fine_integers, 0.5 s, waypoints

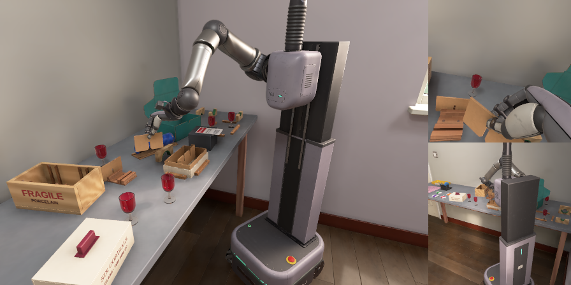R 605 -145 160, 50 -9 -86, 1 -99 11, 0, tips 13 35 104, 18 46 106, 4 44 105, -11 41 103. Base. Camera 886 632 468, -54 -75 -39, -81 59 0
60495,-14462,15990,29334,579,7827,0,1293,3463,10448,1758,4619,10559,408,4434,10454,-1090,4106,10309,0,0,0

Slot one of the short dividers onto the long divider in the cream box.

55273,-13145,15990,27972,-5306,7118,0,1218,5990,9143,1624,2844,9681,367,3984,10176,-995,3706,10130,-5,-11,-1
